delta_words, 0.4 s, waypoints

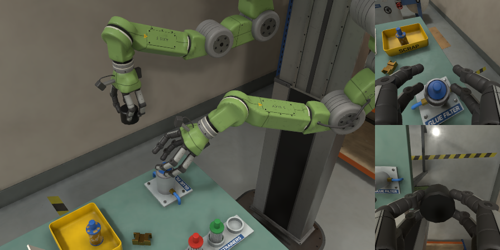R -180 646 888, 0 100 0, -64 0 77, 40, tips 19 -28 146, 18 28 146, -18 28 146, -18 -28 146. L -70 700 721, -77 62 -16, -20 0 98, 48, tips 18 33 147, 18 -31 147, -18 -32 147, -18 32 147. Base. Camera 1679, 0 62 79, 100 0 0

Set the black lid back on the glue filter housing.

R right 0 close 15t499526490i504463483m505463484r505537484 L right 27 up 56 near 40 ccw 5 tipright 1 open 5t500501500i500497500m500497500r500504500 B500500500
